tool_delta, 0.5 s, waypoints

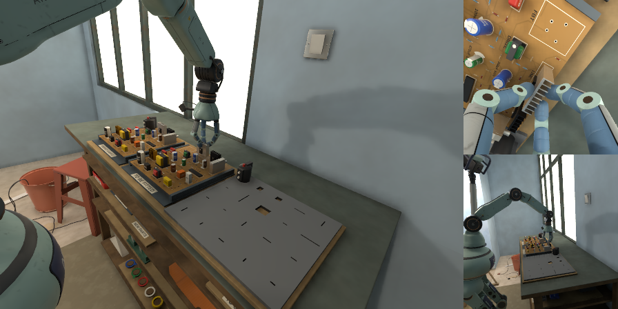R -72 312 751, -2 100 -6, 69 6 72, 15, tips 0 -18 147, 11 8 146, -12 8 146. Base. Camera 1197, 4 42 91, 100 -9 0

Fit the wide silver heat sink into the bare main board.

R500501508500500500486t500507498i496496497m503497498 B500500500
